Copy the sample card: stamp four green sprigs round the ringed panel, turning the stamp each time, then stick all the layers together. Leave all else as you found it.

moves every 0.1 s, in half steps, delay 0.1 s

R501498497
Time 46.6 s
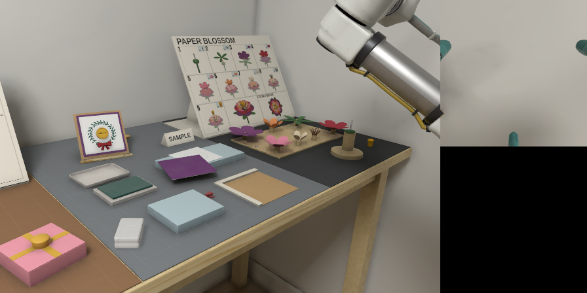C519 R602492461563507577574465442175t500404700i583548700m417548700e615540364

R492502497493498495500t500506500i495497500m505497500
R478510500481494485500t500512500i490494500m510494500
R457520504464486474500t500512500i490494500m510494500
R439530509450478461500t500511500i491495500m509495500
R430536512441472452500t500511500i490495500m510495500e466500504
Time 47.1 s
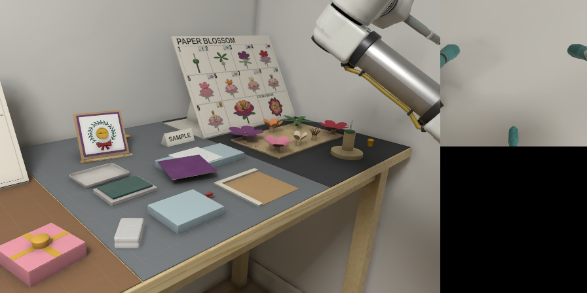C519 R598494462561511579572452451155t500416700i573542700m427542700e613540363

R423540513438466446500t500511500i490495500m510495500e468498508
R421542512438462442500t500511500i491495500m509495500e472498510
R420542510440460441500t500511500i491494500m509494500e473498509
R419540509442458440500t500504500i494496500m506496500e474498511
R418540507444454439500t500517500i478487500m522487500e478498514
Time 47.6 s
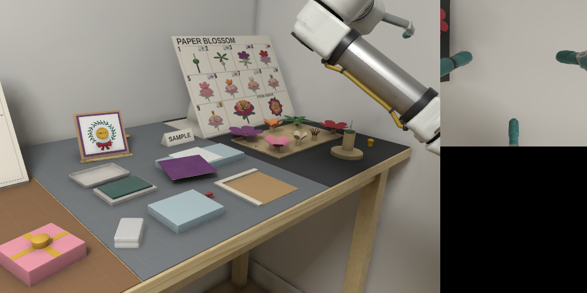C519 R582504465548525584552414496121t500434700i558534700m442534700e606540364

R417540505447452437500t500502500i498499500m502499500
R418540502449450436500t500510500i490494500m510494500
R418538498453448436500t500493499i509505499m491505499
R417536496455446435500e468496494
R417538492457442435500t500494500e469496492
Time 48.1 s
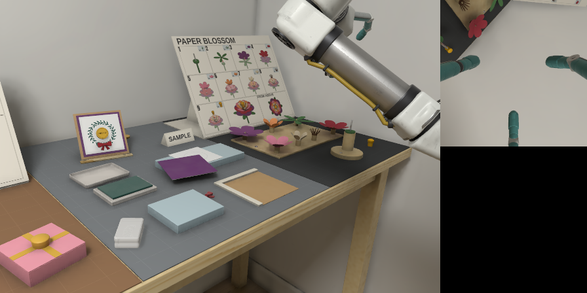C519 R564514466533538586504408540103t500441699i550528700m450528700e601539367

R416536490459440434500i503502500m497502500e473496500
R414534486463438434500e482496518
R416534485465438433500e488496529
R417536483468436433500e491496534
R419534479469434433500e481496516
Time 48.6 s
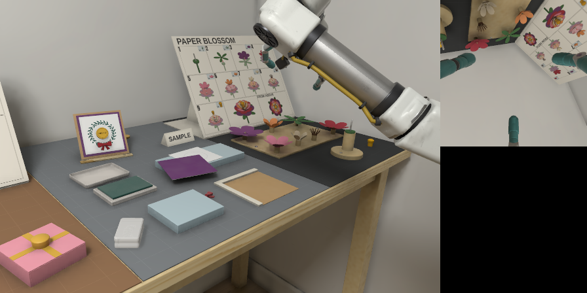C519 R545522465518550585444434551114t500437700i555532699m445532699e596539368

R419534475472430433500e477496503
R420532472474428432500
R419532470477428433500
R421532469478426432500
R423530466481424433500
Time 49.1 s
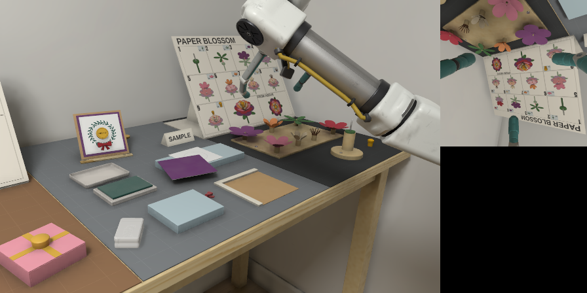C519 R527531460504561579404480521114t500437700i555532699m445532699e592538372

R424530463484422434500
R428530461486422435500
R430530460487420437500
R432528456490418438500
R434528455490416438500
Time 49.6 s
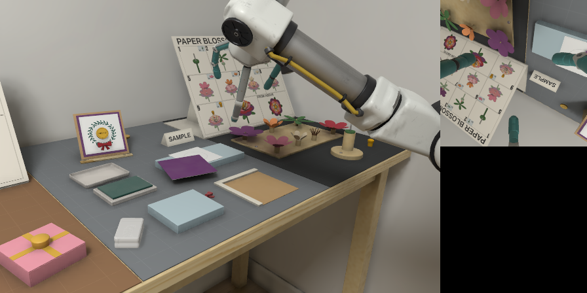C519 R511538452493570572409525467114t500437700i555532699m445532699e590536380

R437528452493416438500
R439528453494414440500
R440528450496412441500
R442526449496412441500
R444528448497410443500
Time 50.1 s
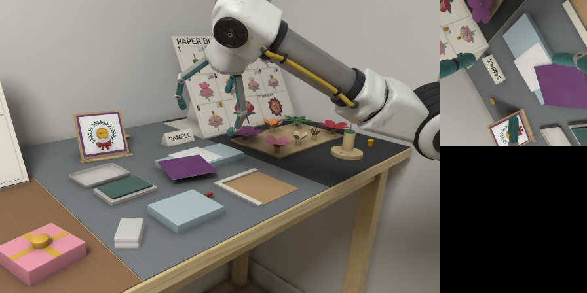C519 R498545442485577562461553424114t500437700i555532699m445532699e587533391

R443532451498410445500
R446546465500416453500
R449560484500428462500
R461566502500450475500
R471560513500470487500
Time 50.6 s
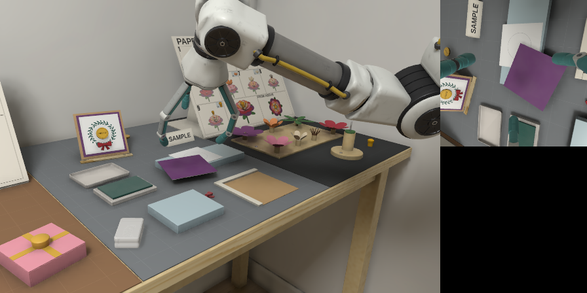C519 R486554435481583552528555421114t500437700i555532699m445532699e584528401

R484542513
R493522508
hold
hold
hold
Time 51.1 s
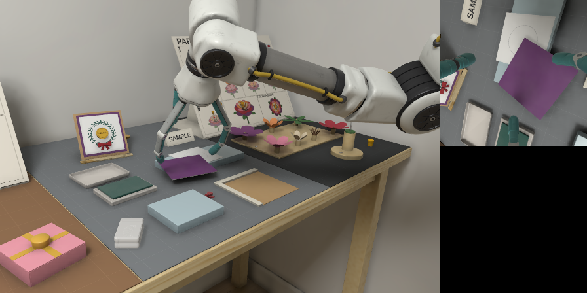C519 R483562437480584550537554424114t500437700i555532699m445532699e584527404

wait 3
R500496496
hold
hold
R500496496
hold
hold
R499500498
R500510504
R501522511500498500500
R502532517
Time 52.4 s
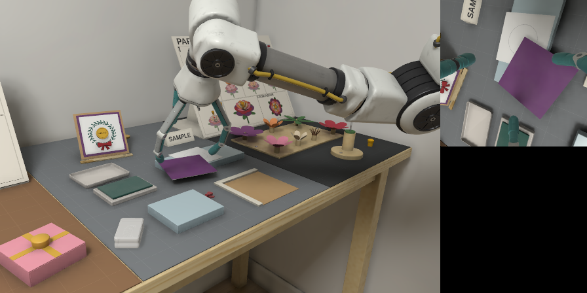C519 R483562437479584550537554424114t500437700i555532699m445532699e584527404

R499538521
R499534519500498500500
R498526513t500502500i497499500m503498500
R500516504t500508500i493496500m507496500
R501508497t500511500i490494500m510494500
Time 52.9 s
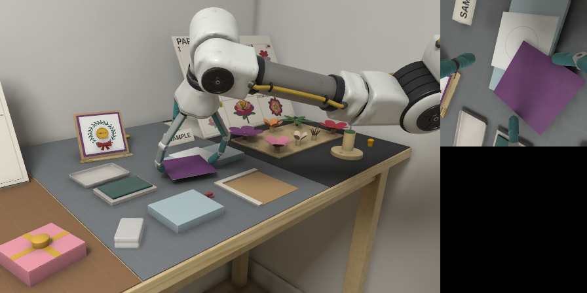C519 R483569440479585549538553425113t500437700i555532699m445532699e587527405

Rt500501500i496498501m504498501
Rt500498500i494498501m506498501
hold
Rm506499500
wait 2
R500500500
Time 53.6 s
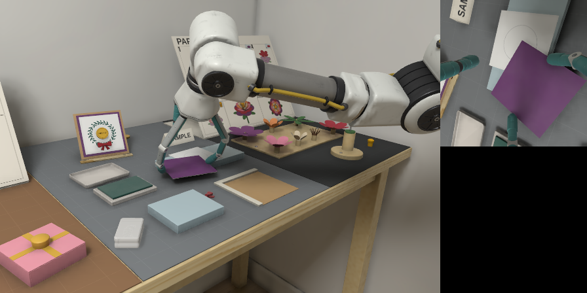C519 R483569440479585549538553425104t500442700i551527700m448528700e587527405

hold
R502498499
R502494499
R503486496
R503474494
R504464487
R505460484
R505470484
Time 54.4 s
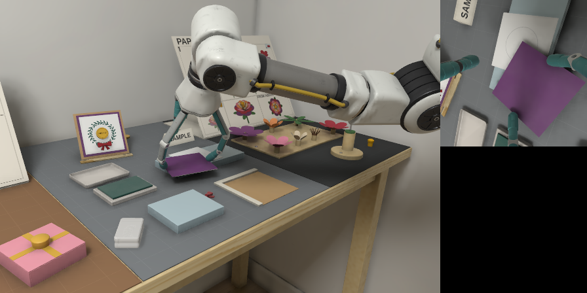C519 R483567440479585549538553425102t500442700i550527700m450528700e587527405

hold
hold
hold
hold
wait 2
R501498481500496500500
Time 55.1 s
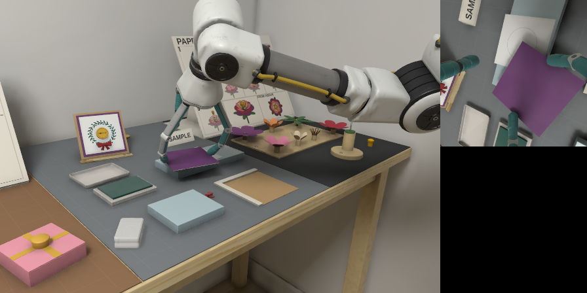C519 R484563438479584549538553425102t500442700i550527700m450528700e586527405

R502498461500492500500
R503498428500486500500
R506500402498480501500e516520469
R507498379498476501500
R509500367498472501500
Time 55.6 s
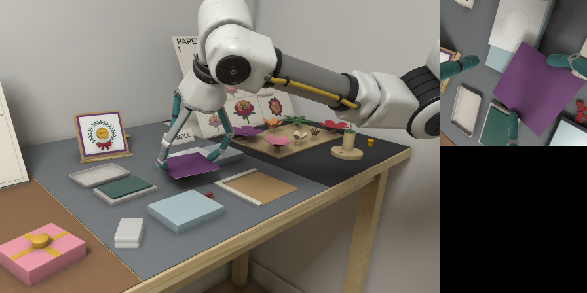C519 R484563427475585547544553428102t500442700i550527700m450528700e588528403

R508498365499472503500
R507500370499474503500
R505500393499478503500
R504500421498484501500
R503500453500490500500
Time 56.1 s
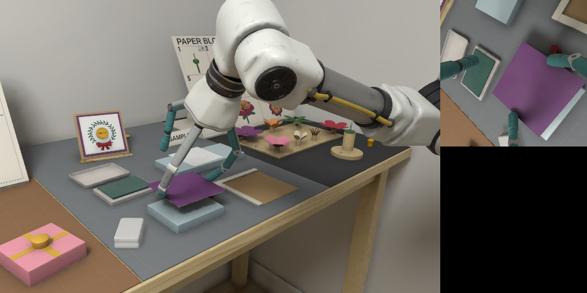C519 R485563401465584541556554437102t500442700i550527700m450528700e592532395

hold
hold
hold
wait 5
R501508497498500501500
R503518496
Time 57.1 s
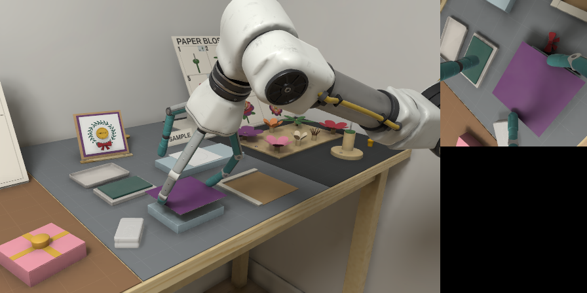C519 R485564397464584540558554438102t500442700i550527700m450528700e592533394

R504528498499498503500
R503530496
R501526497
R499518498499500498500
R495512503489500488500
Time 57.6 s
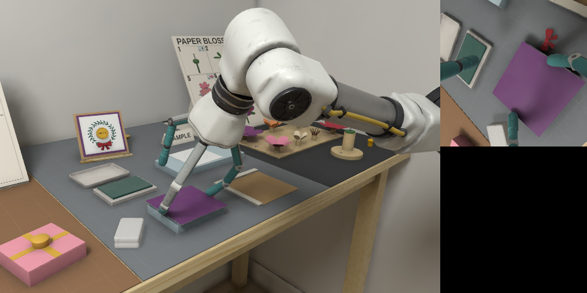C519 R486569397463584539557554438102t500442700i550527700m450528700e595534394

R490510507477500478500
R484510513469500471500
R485512515465500467500e436482499
R485514515462500466500
R487516514465500467500
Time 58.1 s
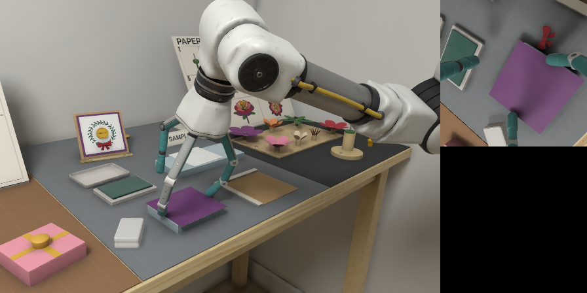C519 R485570398476593526564536432101t500442700i550526699m450527699e587531395

R489514510475500477500t500499500i499502501m501501501
R492512506t500497500i501504501m499502501
Rt500496500i503504500m496503500
R500508500i503504500
Ri504504500m495502500
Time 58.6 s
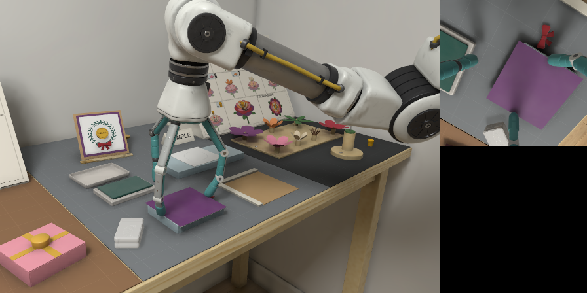C519 R484572399491599510567514427105t500440700i551528699m450529699e577528395

R501506497i505504501
R501500497i505504501m497502500
R501494497i506505501m500501500
R504488498i506505501m501500500
R501484497i501501500m501499500
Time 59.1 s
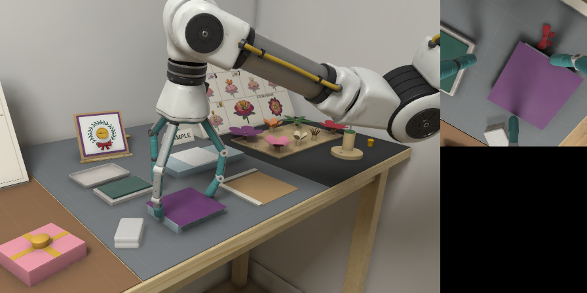C519 R484572399491599510568513427113t500438700i555532700m445532699e577528395

R501486497i498498500
hold
hold
hold
R501480497
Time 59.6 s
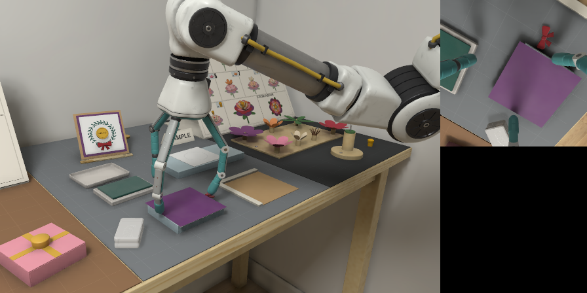C519 R484570399490599510567514427112t500438700i555531700m446531699e577528395

R500466496500502500500t500502500i498499500m503499500
R494456489498518501500t500508500i493496500m508496500
R489460483494538501500t500511500i490494500m511494500
R483474475492560502500t500511500i490494500m510494500e462502441
R478488471490576503500t500512500i490494500m510494500
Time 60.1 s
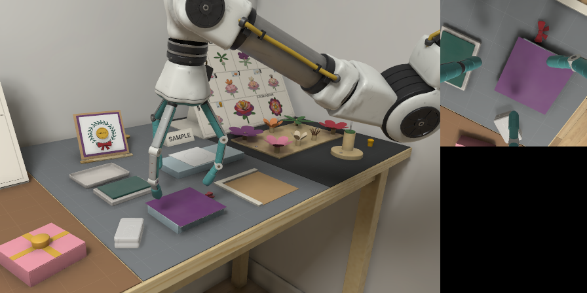C519 R483564398490599509558513420093t500448700i547527700m455527699e574527394

R478500466490584503500t500512500i490494500m510494500
R477502465490588503500t500501500i498499500m502499500
R477504465490590503500t500505499i493496499m507496499
R477504465492590502500t500503500i498499500m502499500
R477504465492590502500t500503500e470490450
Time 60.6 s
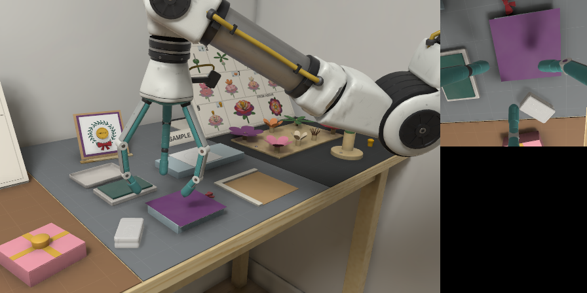C519 R478564391493600506502506400070t500459699i536521699m465520699e567527378

R477504465492588502500t500505499i494497499m506497499e475488482
R476504467494588501500t500502500i498499500m502499500e479488507
R476504467494588501500t500505499i494496499m506496499e479486516
R476504467493590499500t500498501i502501501m497501501e478484518
R475504466493590499500e478484518
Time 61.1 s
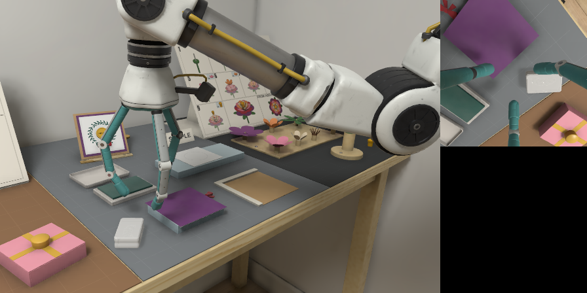C519 R473565385496600505443502418057t500465699i531518699m470517699e562525373

R477504465493590499500e478482518
R477504465493590499500t500499500e478482518
R477504465495590498500e479480520
R476504467495588498500e477480521
R481504472495578498500e480482522
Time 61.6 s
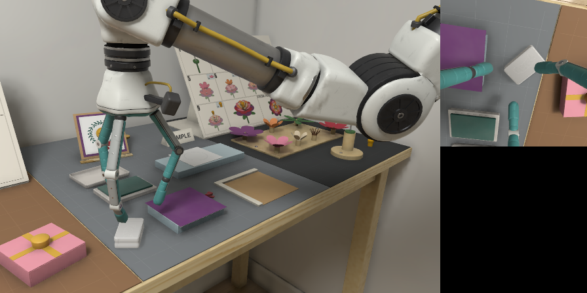C519 R469567378499600502405500468064t500462700i533519700m467519699e557522377

R484502477497564499500e485484524
R490500485497540499500e491488518
Re495492512
hold
R501498497500502500500
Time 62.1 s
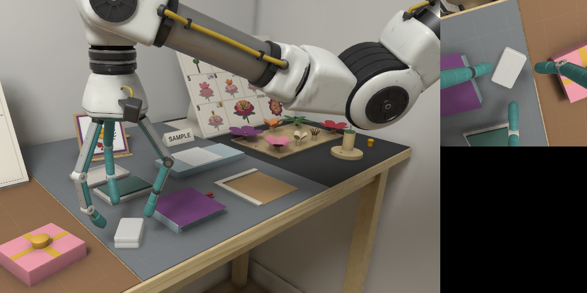C519 R466567374500600500400500503064t500462700i533519700m467519699e554519381

hold
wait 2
R503514494501490502500e507500519
R506528490501482502500e512500532
R507540492501482502500e514502531
R503538494t500503500i497498500m502499500e509504518
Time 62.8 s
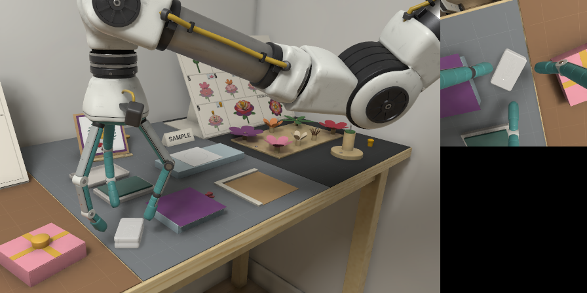C519 R466569374500600500400500499064t500462700i533519700m467519699e555519383

R503530496t500509500i492496500m507496500
R500518496t500512500i489494500m510494500
R501508497t500511500i490494500m510494500
Rt500509498i489493497m510494497
Rt500522493i475484490m524485491
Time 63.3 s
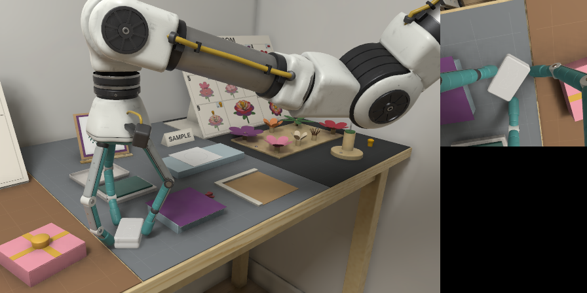C519 R467575373500600500400500495046t500469700i524515700m475515700e556519385

Rt500535486i462476481m537476482
Rt500534487i471477485m529477486
Rt500535489i478477489m522478489
Rt500532491i492479495m511479494
Rt500530492i494479496m508480495
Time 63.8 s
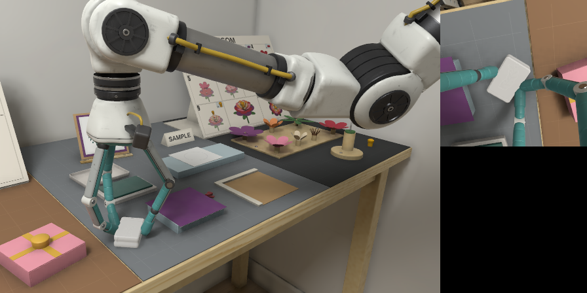C519 R467575373500600500400500495026t500471698i503514693m494513694e556520385

Rt500528492i497479496m505480496
Rt500525493i501481497m501482497
Rt500523494i504482498m497483498
Rt500522495i506484499m495485499
Rt500521495i507484500m493485500
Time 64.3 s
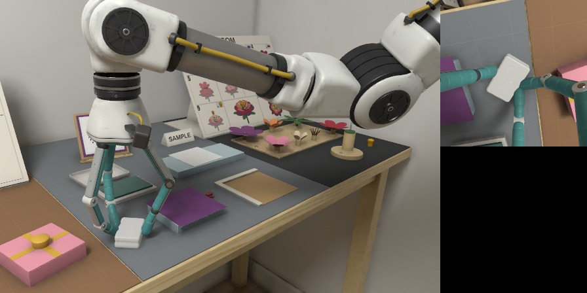C519 R467575373499600500400499495026t500470699i505512695m494512695e556520385

Ri508485500m493486500
Rt500521495i509485500m492486500
R501498497t500520495i510486500m491487500
R501486497
R499472503500494500500
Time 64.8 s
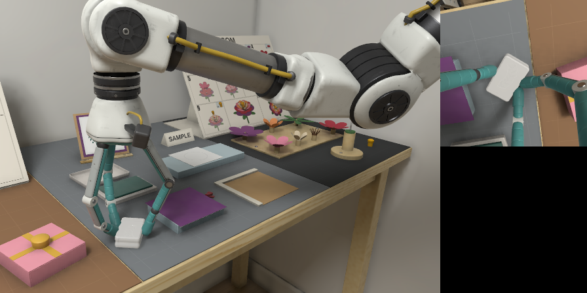C519 R467575373499600500400499495026t500469699i506512695m493512696e556520385

R492466524500476500500i497491498m503491498
R486468548502454499500t500523495i494490497m505491497
R482476573502434499500m506490497
R477484586504422498500i496489497m504489497
R477488593501416497500t500519495i499488498m502489498
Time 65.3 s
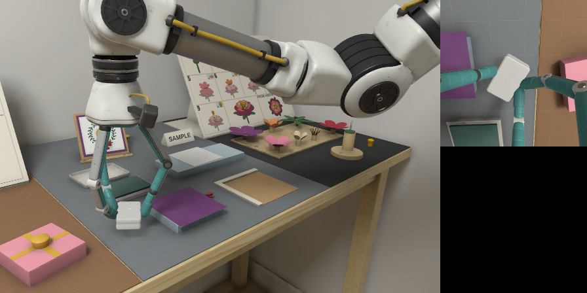C519 R465570380500600501403500474027t500470699i505513695m493513696e554516391

R475490594503414496500t500518496i501489499m499490499
R475490594501414497500t500516496i502490499m498491499
R475492594502416499500i503491499
R476494589502420499500t500515497i503491500m498492500
R478500579502428499500
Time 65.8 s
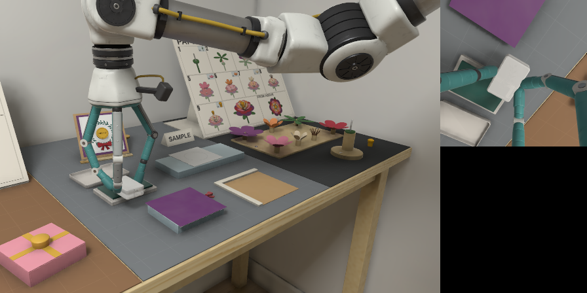C519 R460568399501600502435502424027t500470699i506513695m493513696e551505406

R485512553502450499500t500516496i501490499m499491499
R492524529502472499500
R499528507i502492499m498492499
R500522500
R501514497
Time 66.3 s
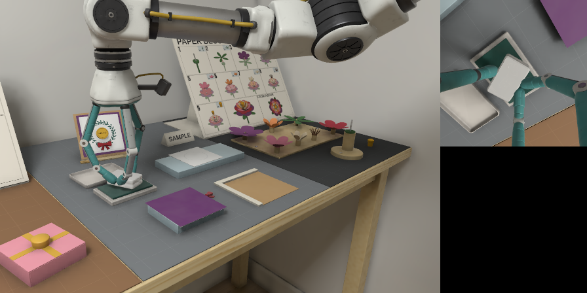C519 R457571410501600503464503407027t500470699i506513695m493513696e548499410

Rt500517496i501491499m499491499
Rt500518496i499489499m501490499
Rt500520495i497488498m503489498
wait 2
R502494499i498489498m502489498
R505480502500496500500
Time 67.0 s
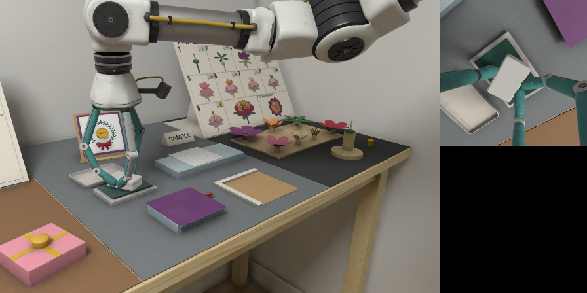C519 R457572410501600504464504407027t500470699i506513695m493514695e548499410

R524470519498482501500
R545466539498462501500t500519496i499489499m501490499
R569474563500442500500
R584484578500428500500
R593490587499420498500t500518496i500490499m500490499
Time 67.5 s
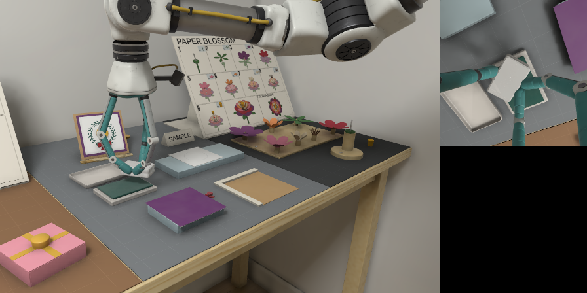C519 R464568418500600504485503401027t500470699i506514696m493514696e555499417

R596492590499418498500t500516496i501491499m499491499
R597492591500416500500t500515497i503491500m497492500
R596494590500416500500t500514497i504492500
R594494586502418499500m496493500
R585494577502426499500
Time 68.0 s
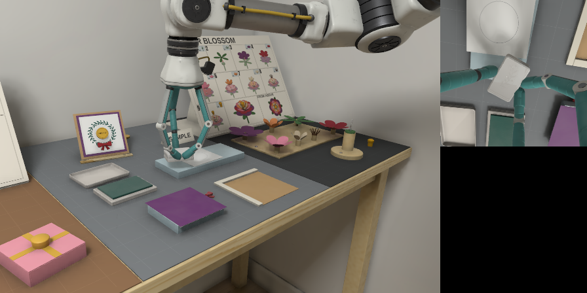C519 R484567437498600503543504410028t500470700i507514696m492514696e576497435

R565500559502444499500t500514497m496493500
R543506539499462498500
R523506518499480498500m497492500
R510504506
hold
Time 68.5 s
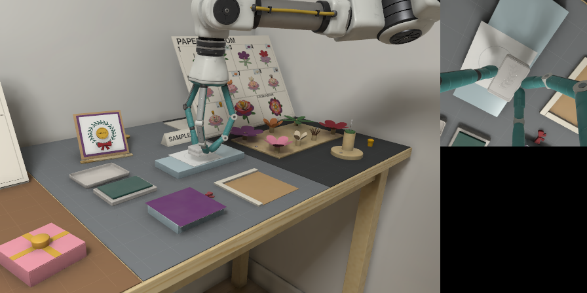C519 R495568447497600502570504428028t500470700i507514696m492514696e588493443

R501498497
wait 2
R499506498502498499500
R501516497
R500522496
R501522497
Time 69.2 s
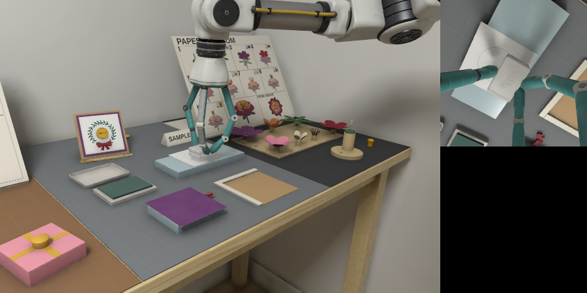C519 R495569447498600503570503429028t500470700i507514696m492514696e588493443

R499514498501500502500
hold
hold
Rt500515497i502491500m497492500
Rm498491500
